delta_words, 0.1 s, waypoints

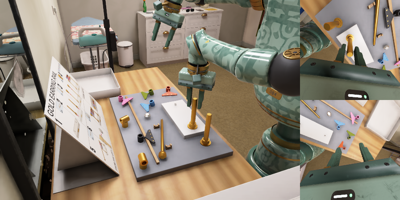R 39 257 909, -31 95 1, -82 -27 51, 55. L 147 409 661, 1 100 1, -90 0 43, 26. Base. Camera 1387, -1 51 86, 100 2 0

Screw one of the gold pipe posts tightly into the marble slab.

R right 0 L down 1 cw 6 B500500500
